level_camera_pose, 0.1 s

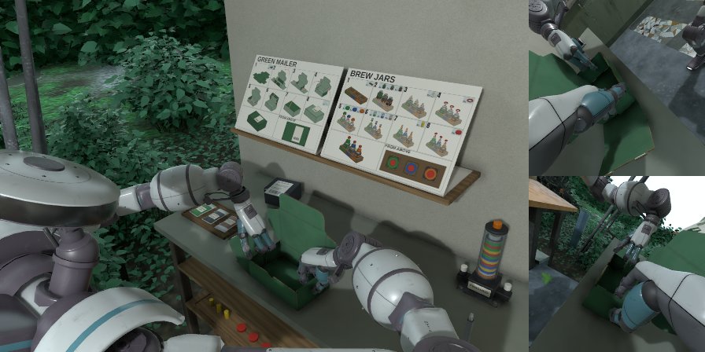R 85 864 934, -11 99 13, -65 -17 75, 0, tips 24 45 151, 29 75 154, 9 55 81. L -99 851 1142, -5 95 31, -67 -27 70, 0, tips 83 -118 99, 33 -100 130, 7 -105 137. Camera 918, -3 46 89, 100 7 0
R521716484489599513435483575000t500500500i500500500m500500500 L475713535495595531433473570000t500500500i500500500m500500500

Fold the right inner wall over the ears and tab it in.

R521717484478594525438467571001t501526490i500468485m500500499 L475715536493594533434470569000t500499500i502499501m499498501
